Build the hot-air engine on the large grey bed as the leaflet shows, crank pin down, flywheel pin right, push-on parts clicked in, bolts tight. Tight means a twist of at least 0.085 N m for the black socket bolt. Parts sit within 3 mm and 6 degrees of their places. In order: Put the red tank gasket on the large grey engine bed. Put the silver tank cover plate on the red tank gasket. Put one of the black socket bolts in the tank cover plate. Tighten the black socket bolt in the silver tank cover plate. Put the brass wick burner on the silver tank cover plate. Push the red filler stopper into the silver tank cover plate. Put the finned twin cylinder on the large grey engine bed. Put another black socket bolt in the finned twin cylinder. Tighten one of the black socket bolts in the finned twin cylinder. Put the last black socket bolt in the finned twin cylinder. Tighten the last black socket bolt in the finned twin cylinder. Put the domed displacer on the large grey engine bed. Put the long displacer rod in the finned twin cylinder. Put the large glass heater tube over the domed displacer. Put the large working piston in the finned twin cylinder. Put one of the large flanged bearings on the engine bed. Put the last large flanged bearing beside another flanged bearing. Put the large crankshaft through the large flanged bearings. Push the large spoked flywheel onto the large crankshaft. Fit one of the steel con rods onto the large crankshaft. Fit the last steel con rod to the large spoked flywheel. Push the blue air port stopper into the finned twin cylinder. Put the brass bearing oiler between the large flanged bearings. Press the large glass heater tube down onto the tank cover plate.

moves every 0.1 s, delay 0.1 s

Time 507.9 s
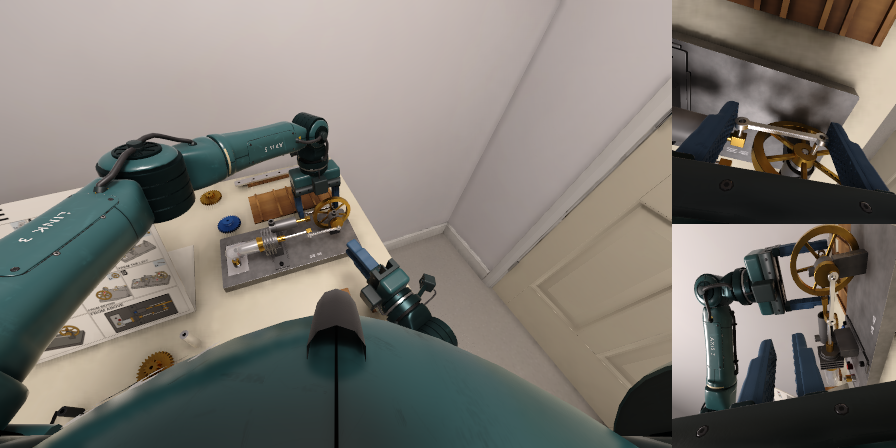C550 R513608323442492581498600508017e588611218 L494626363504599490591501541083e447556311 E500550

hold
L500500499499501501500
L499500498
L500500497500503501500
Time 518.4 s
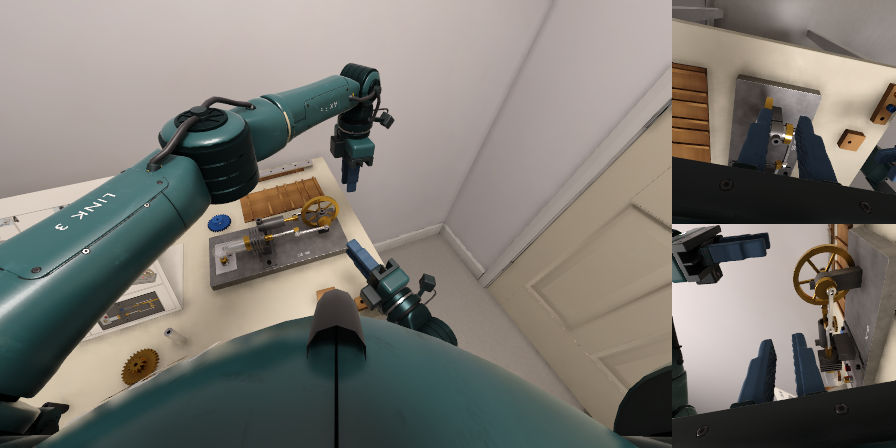C550 R513608323442492581498600508017e587611218 L512604364494599490534492406024e472545309 E500550

B499493501
hold
hold
B500498503
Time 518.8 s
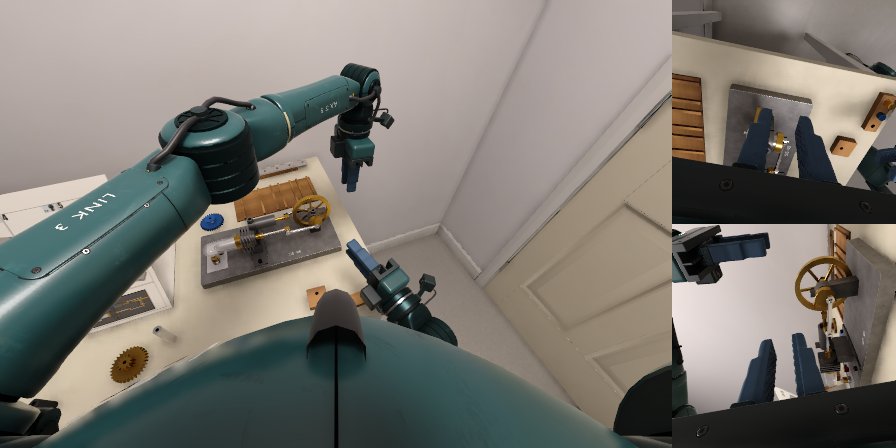C550 R513608323442492581498600508017e588611218 L512604364494599490534492406024e472545309 E500550

B499492512
B497484527
B496477540
B496473548
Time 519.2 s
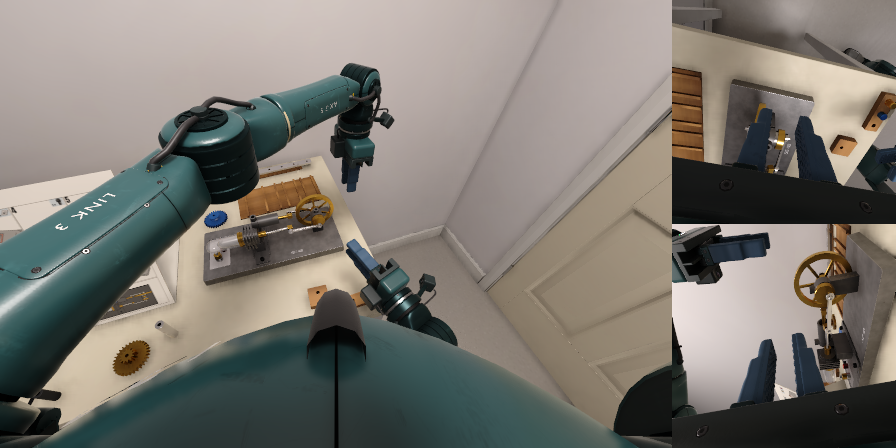C550 R513608323442492581498600508017e588611218 L512604364494599490534492406024e472545308 E500550

B496472549
B497475544
B497481533
B498490518
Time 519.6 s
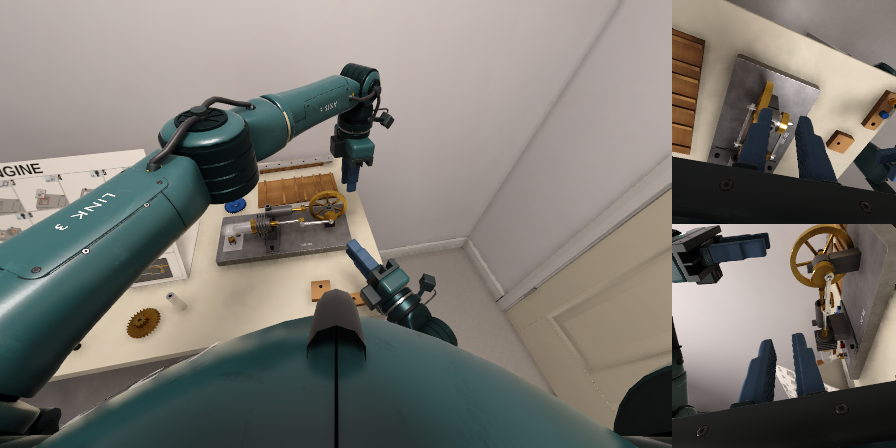C550 R513608323442492581498600508017e587611218 L512604364494599490534492406024e472545309 E500550

hold
hold
hold
hold
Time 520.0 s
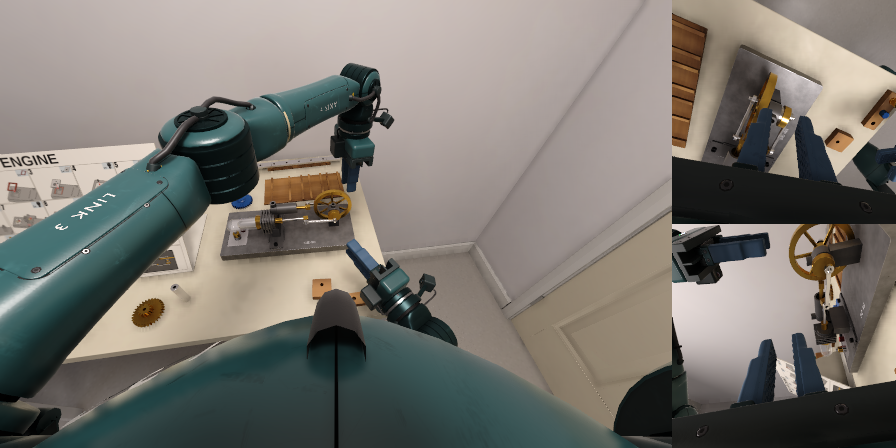C550 R513608323442492581498600508017e588611218 L512604364495599490534492406024e472545309 E500550

hold
hold
B500500499
B501504489
B502510471
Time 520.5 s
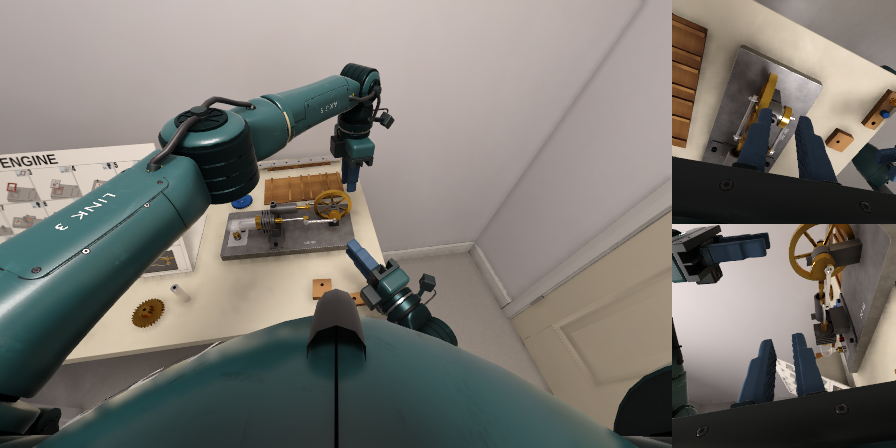C550 R513608323442492581498600508017e588611218 L512604364494599490534492406024e472545309 E500550

B504515456
B504516451
B504515456
B502510470
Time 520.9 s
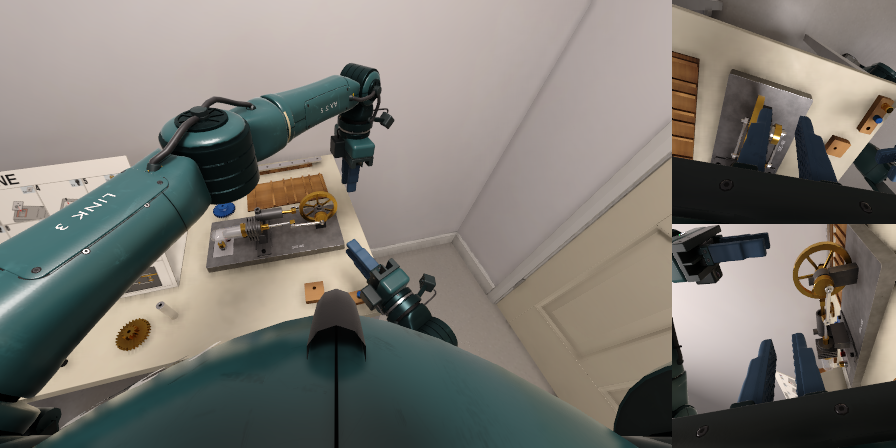C550 R513608323442492581498600508017e588611218 L512604364494599490534492406024e472545309 E500550

hold
hold
hold
hold
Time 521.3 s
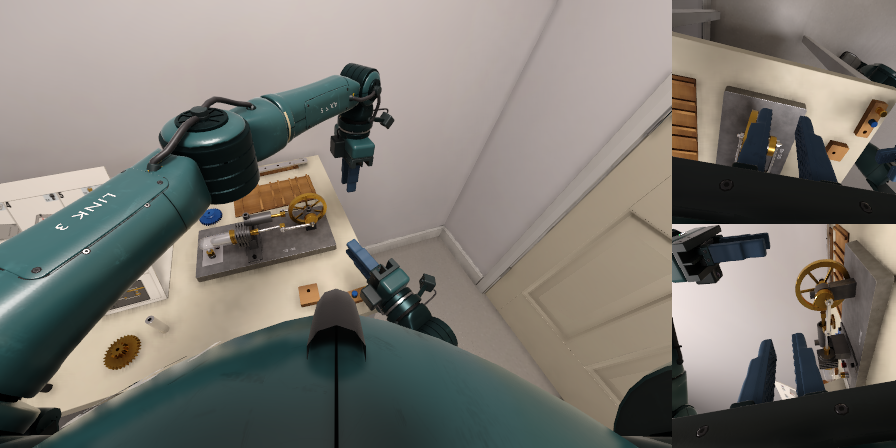C550 R513608323442492581498600508017e588611218 L512604364494599490534492406024e472545309 E500550

hold
hold
hold
B500497507
B499490523
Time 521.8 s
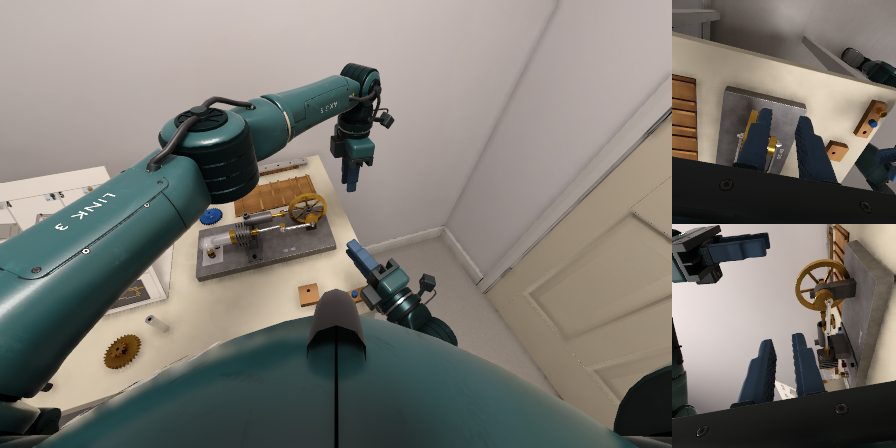C550 R513608323442492581498600508017e588611218 L512604364494599490534492406024e472545309 E500550

B497482540
B497477549
B497478548
B498483536
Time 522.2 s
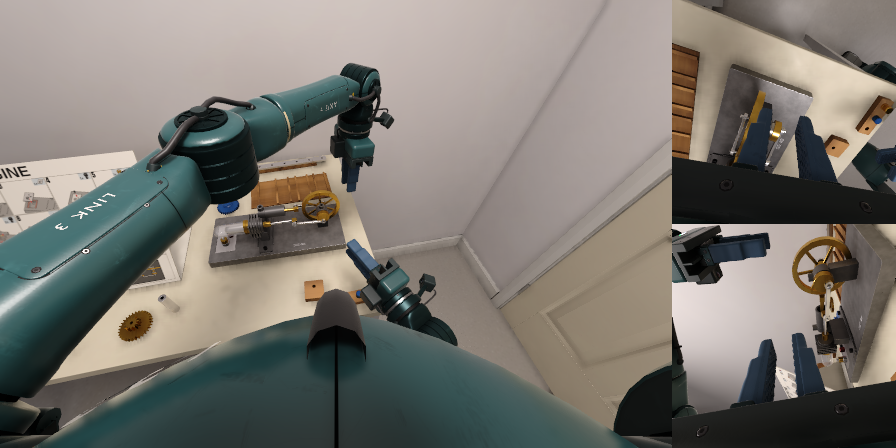C550 R513608323442492581498600508017e586611217 L512604364494599490534492406024e472545310 E500550

B499492518
hold
hold
hold
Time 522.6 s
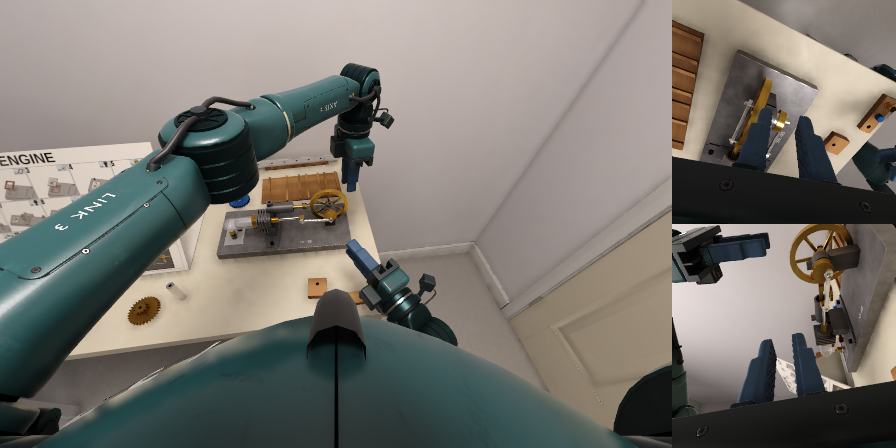C550 R513608323442492581498600508017e588611218 L512604364495599490534492406024e472545309 E500550

hold
hold
hold
B499502498
B497507489
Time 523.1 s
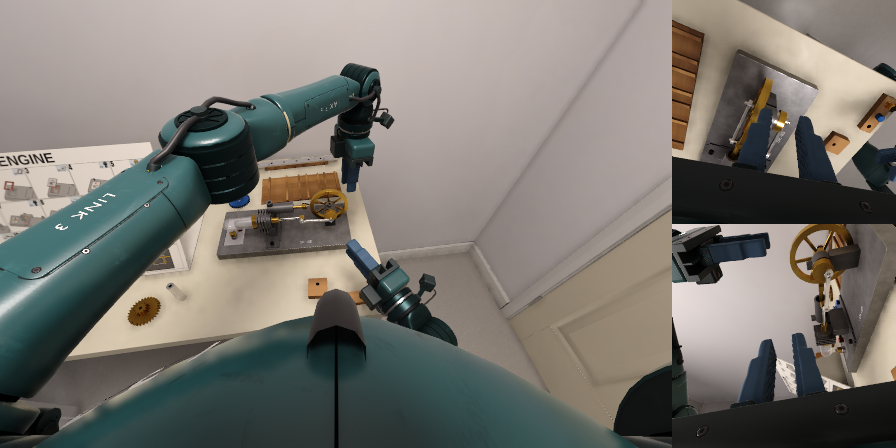C550 R513608323442492581498600508017e588611218 L512604364494599490534492406024e472545309 E500550

B493515476
B490523466
B488526462
B489523466
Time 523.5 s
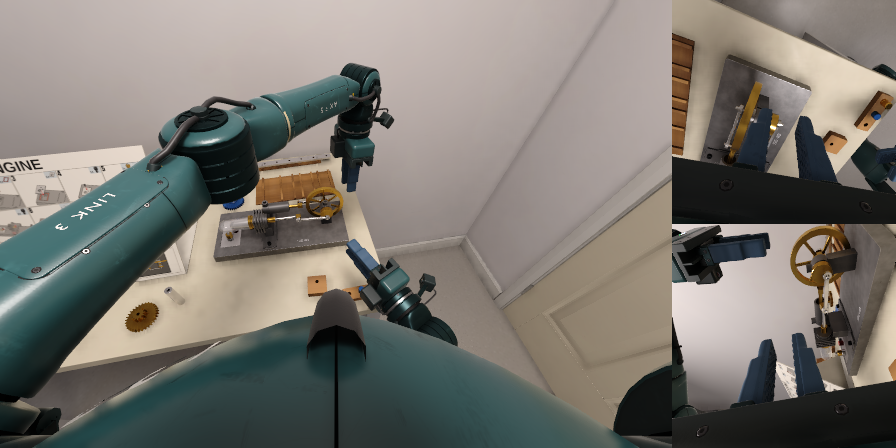C550 R513608323442492581498600508017e587611218 L512604364494599490534492406024e472545308 E500550

B492517475
B497508488
hold
hold
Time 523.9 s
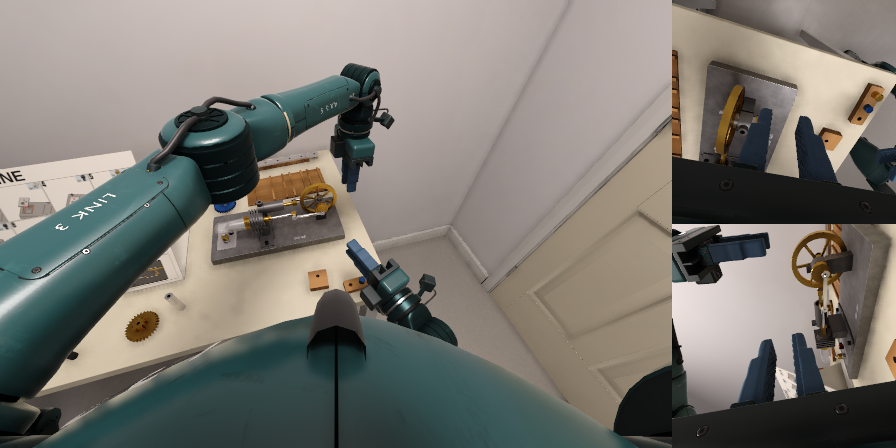C550 R513608323442492581498600508017e588611218 L512604364494599490534492406024e472545309 E500550

hold
hold
hold
hold
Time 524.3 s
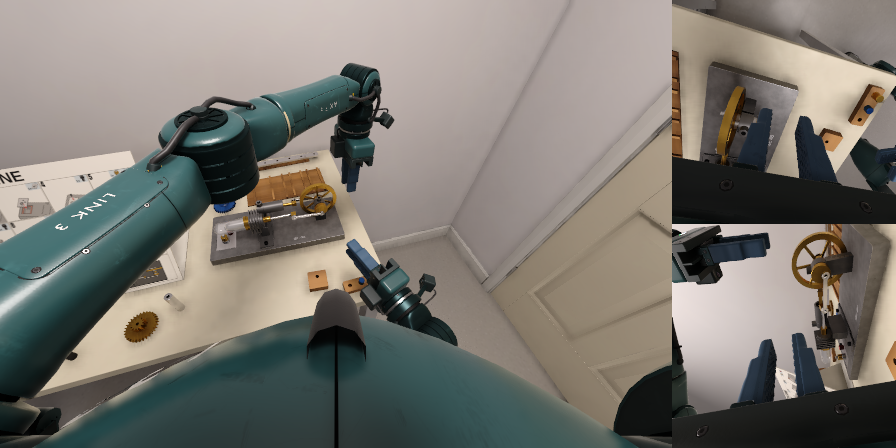C550 R513608323442492581498600508017e588611218 L512604364494599490534492406024e472545309 E500550

hold
B502504498
B506511494
B511519489
B515525485
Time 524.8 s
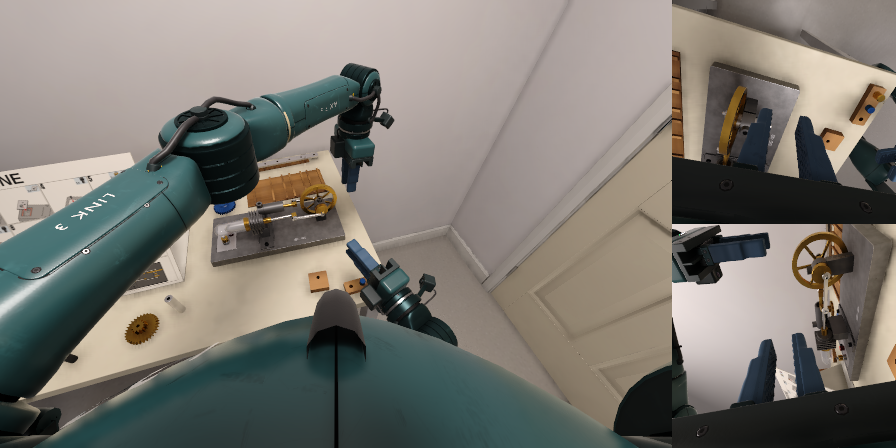C550 R513608323442492581498600508017e587611218 L512604364494599490534492406024e471545309 E500550

B516527484
B514524486
B510518490
B506510494
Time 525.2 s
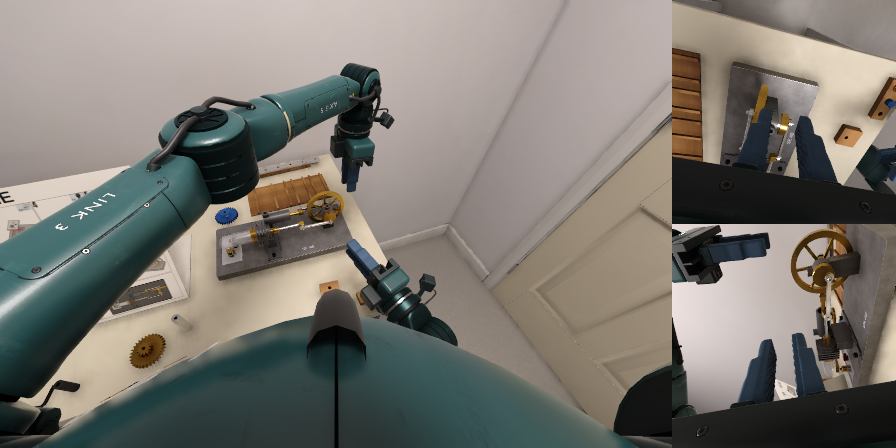C550 R513608323442492581498600508017e588611218 L512604364494599490534492406024e472545308 E500550

hold
hold
hold
hold
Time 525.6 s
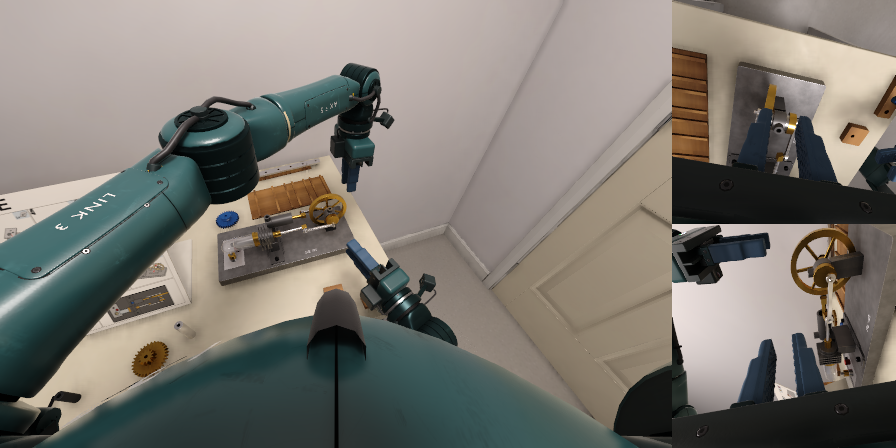C550 R513608323442492581498600508017e587611218 L512604364494599490534492406024e472545309 E500550

hold
hold
hold
B499498500
B496491500
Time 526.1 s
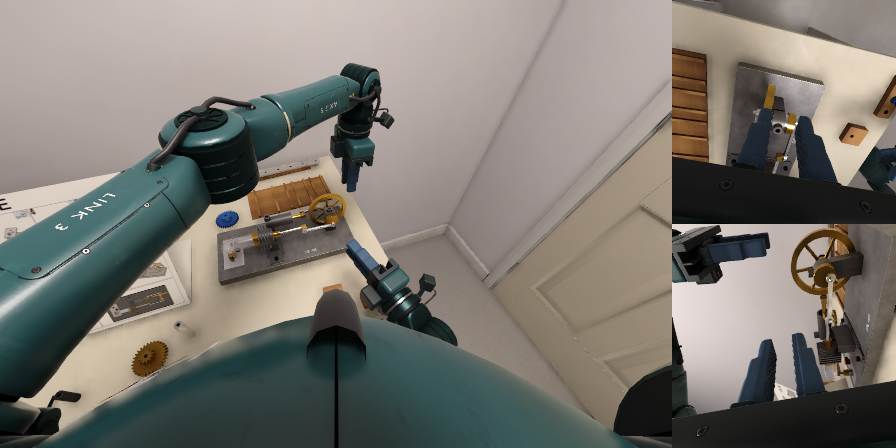C550 R513608323442492581498600508017e588611218 L512604364494599490534492406024e472545309 E500550

B492483499
B490477499
B489475499
B491479499
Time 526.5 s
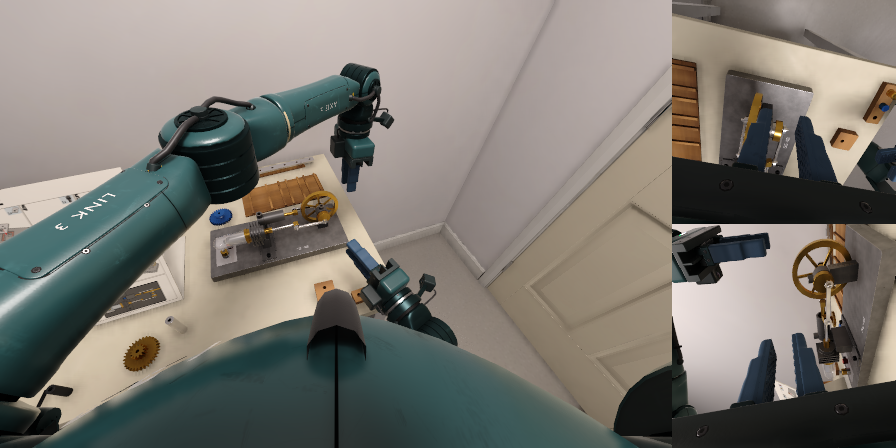C550 R513608323442492581498600508017e588611218 L512604364494599490534492406024e472545309 E500550

B494487499
hold
hold
hold
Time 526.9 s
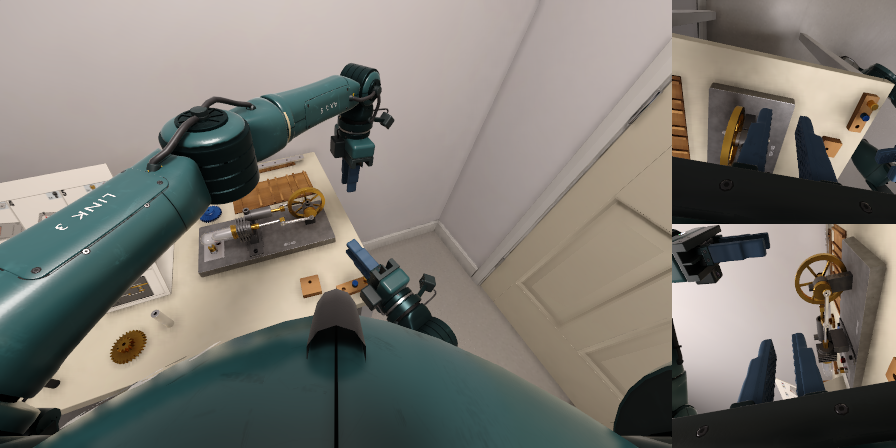C550 R513608323442492581498600508017e587611218 L512604364494599490534492406024e472545309 E500550

hold
hold
hold
B497494500
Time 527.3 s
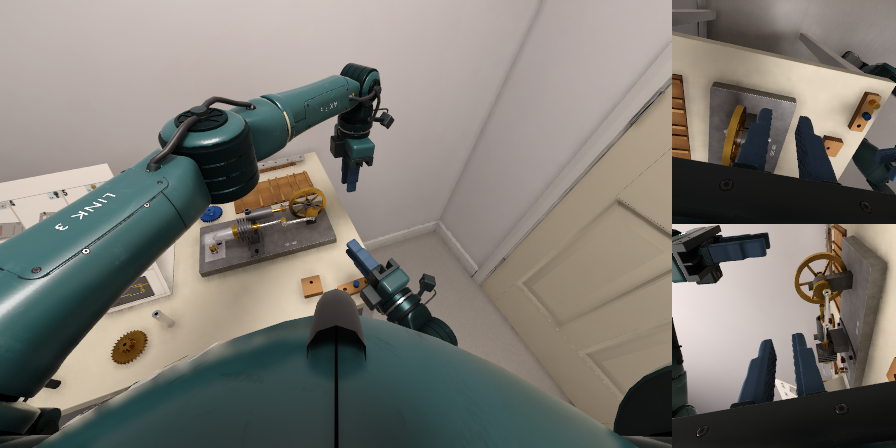C550 R513608323442492581498600508017e588611218 L512604364494599490534492406024e472545309 E500550

B494486499
B492482499
B494486500
hold
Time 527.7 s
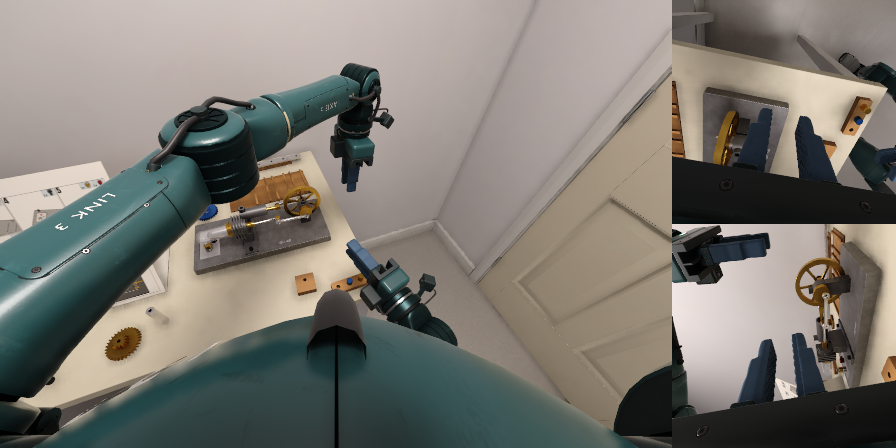C550 R513608323442492581498600508017e587611218 L512604364494599490534492406024e472545309 E500550

hold
hold
hold
hold
